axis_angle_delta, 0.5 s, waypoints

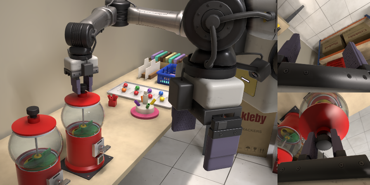R 518 -193 287, 0 0 -100, -93 -37 0, 30. L 423 398 426, 0 0 -100, 0 100 0, 94. Base. Camera 628 731 649, -29 -88 -38, -95 30 4

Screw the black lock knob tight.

right position: -0.1 -0.1 0.0; rotation: 0.01 -0.01 -1.00 9.5; gripper: 2.0
left position: 0.0 0.0 0.0
base: 0.0 0.0 0.0
